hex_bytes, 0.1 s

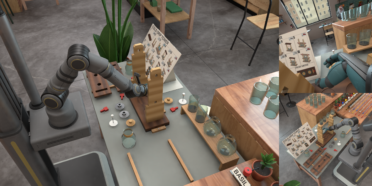R 41 867 1014, -6 52 85, 98 19 -5, 47, tips 13 11 104, 17 71 106, 3 72 105. Base. Camera 1011, -2 67 74, 100 3 0

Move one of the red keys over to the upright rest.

7E386480177C78A88F7948018278008007EA8008007E0800800800800
